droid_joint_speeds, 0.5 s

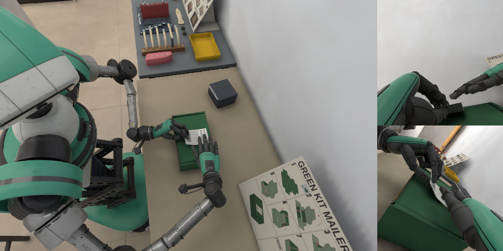R joints 50 47 -44 91 107 -63 -62, 521 -120 864, 6 34 -94, 15 93 34, 29, tips 56 104 74, 27 143 97, 4 154 102, -17 145 97, -40 120 89. L joints 55 35 -97 120 -58 -85 120, 468 -11 906, 85 -33 -41, -50 -23 -84, 0, tips 14 -41 124, 23 -51 125, 6 -54 124, -10 -43 56, -22 -42 51. Torso joints 220. Base. Camera 392 -381 1645, 12 49 -86, 98 -20 2

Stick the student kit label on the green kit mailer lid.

[-0.08, -0.13, -0.07, -0.11, -0.08, 0.10, -0.11, 0.69, 0.000, 0.000, 0.000, 0.000, 0.000, 0.000, 0.000, 0.000, 0.000, 0.000, 0.000, 0.000, 0.000, 0.000, 0.000, 0.00, 0.00, 0.00, 0.00, 0.00, 0.00, 0.00, 1.00, 0.000, 0.000, 0.000, 0.000, 0.000, 0.000, 0.000, 0.000, 0.000, 0.000, 0.000, 0.000, 0.000, 0.000, 0.000, -0.001, 0.000, 0.000, 0.000]
